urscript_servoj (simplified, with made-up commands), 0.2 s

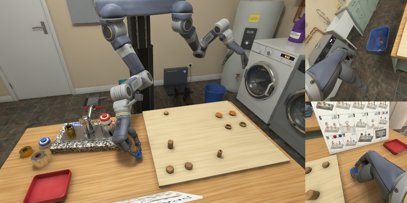R joints -31 33 65 89 -12 -57 24, 602 -308 43, 45 35 -82, 60 -80 -1, 6, tips 15 31 124, 16 58 126, 6 45 62, -10 42 56, -22 41 51. L joints 99 48 -67 128 37 -101 35, 348 424 169, 0 0 -100, -80 -60 0, 96, tips 15 12 123, 21 -106 124, 4 -106 125, -13 -107 122, -28 -104 102. Torso joints 562. Base. Camera 1005 -417 539, -76 34 -55, 42 91 -2
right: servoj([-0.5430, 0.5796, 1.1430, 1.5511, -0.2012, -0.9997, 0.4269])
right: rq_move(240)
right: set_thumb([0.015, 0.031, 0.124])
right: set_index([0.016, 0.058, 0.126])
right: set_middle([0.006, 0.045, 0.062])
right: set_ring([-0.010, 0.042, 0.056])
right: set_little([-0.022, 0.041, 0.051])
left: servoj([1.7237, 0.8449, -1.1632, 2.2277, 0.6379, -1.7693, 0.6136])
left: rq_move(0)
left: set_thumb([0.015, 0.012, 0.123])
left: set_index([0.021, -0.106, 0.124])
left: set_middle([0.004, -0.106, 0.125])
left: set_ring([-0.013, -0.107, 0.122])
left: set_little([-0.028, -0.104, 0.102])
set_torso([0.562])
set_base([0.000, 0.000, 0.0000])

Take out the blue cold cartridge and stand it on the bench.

right: servoj([-0.5438, 0.5701, 1.1461, 1.5368, -0.1938, -0.9812, 0.4284])
right: rq_move(255)
right: set_thumb([0.017, 0.048, 0.119])
right: set_index([0.019, 0.043, 0.120])
right: set_middle([0.006, 0.045, 0.063])
right: set_ring([-0.011, 0.042, 0.056])
right: set_little([-0.021, 0.041, 0.051])
set_base([0.000, 0.000, 0.0001])
